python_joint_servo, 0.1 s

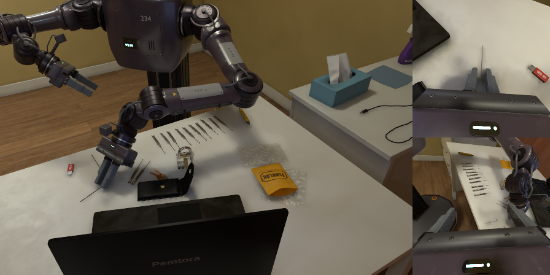R joints 71 62 -57 120 -62 36 -144, 393 -59 184, -15 81 -57, 85 40 34, 110. L joints 59 40 -69 102 -46 -41 -81, 606 63 16, 65 -27 -71, -38 -92 0, 16. Torso joints 550. Camera 1241 543 725, -77 -21 -60, -26 96 0
right.servo_j([1.240, 1.087, -1.002, 2.100, -1.086, 0.623, -2.512])
right.gripper.move(0.110)
left.servo_j([1.036, 0.702, -1.200, 1.783, -0.806, -0.717, -1.422])
left.gripper.move(0.016)
torso.move(0.550)

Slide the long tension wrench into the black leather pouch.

right.servo_j([1.240, 1.086, -1.003, 2.097, -1.087, 0.623, -2.514])
left.servo_j([1.034, 0.699, -1.206, 1.774, -0.793, -0.715, -1.432])
